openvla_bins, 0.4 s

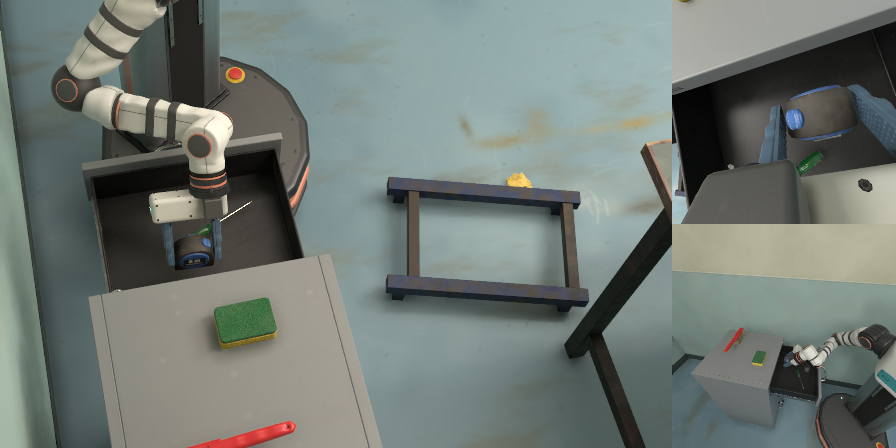R -216 49 1937, 2 92 39, -97 12 -23, 70. Camera 1834, 10 -48 -87

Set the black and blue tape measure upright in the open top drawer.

119 145 163 133 132 121 160
